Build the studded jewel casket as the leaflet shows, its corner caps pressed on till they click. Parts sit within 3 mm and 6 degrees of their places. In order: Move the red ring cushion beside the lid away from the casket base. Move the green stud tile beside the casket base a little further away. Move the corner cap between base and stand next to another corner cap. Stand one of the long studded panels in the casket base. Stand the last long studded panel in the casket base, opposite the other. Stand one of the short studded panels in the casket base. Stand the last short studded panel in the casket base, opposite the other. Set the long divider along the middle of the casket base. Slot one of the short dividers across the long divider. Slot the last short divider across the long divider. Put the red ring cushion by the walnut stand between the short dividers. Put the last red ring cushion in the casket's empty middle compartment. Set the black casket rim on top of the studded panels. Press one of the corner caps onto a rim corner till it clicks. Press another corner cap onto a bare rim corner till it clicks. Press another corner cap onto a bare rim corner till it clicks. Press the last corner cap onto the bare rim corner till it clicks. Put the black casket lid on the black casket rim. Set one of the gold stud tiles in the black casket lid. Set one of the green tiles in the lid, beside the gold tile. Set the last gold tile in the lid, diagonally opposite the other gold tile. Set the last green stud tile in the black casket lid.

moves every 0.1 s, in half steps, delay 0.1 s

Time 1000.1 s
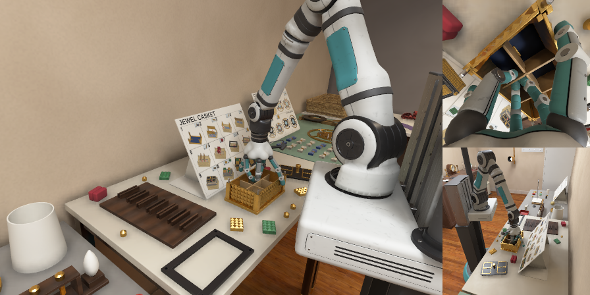C520 R536617480503600500438502422003t500492647i592470644m506507648r493507647l411471645e561470430

Rr506494496
Rt500505497i498500501m496495496r504496497l499500500
Rt500502499i499500500m499498499r501498499l500500501
Rt500499500m500501500r499500500l501500501
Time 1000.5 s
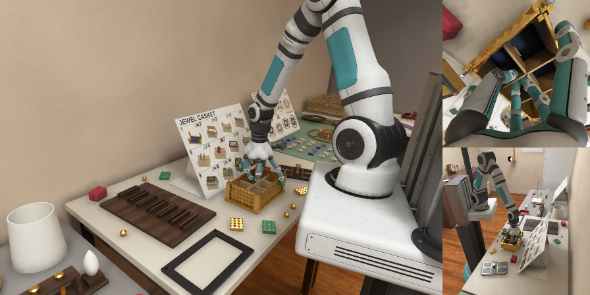C520 R535617480503600500438502422003t500491647i593470643m506508648r493508647l410471645e561470430

Ri499500500r499500500
Rt500499500m500501500r499501500l501500500
Rt500499500i499500501m501501500
Rt500497499m502502499r499502499
Rt500496499i503499498m503504499r499503499l492497496
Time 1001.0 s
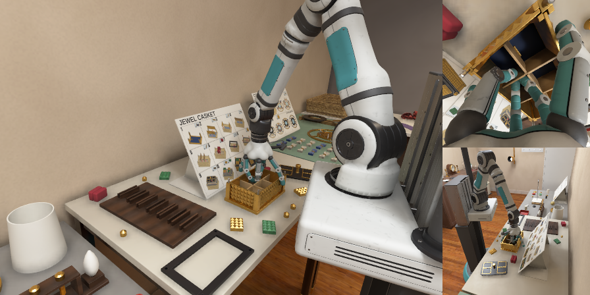C520 R535617480503600500438502422008t500489647i593470643m507509648r492509647l411471645e561470430

Rt500497500i513495492m502503499l485495491
Ri513495492m502503500r500502500l484495490
Ri512496491l486496490
Ri508497493l490497493
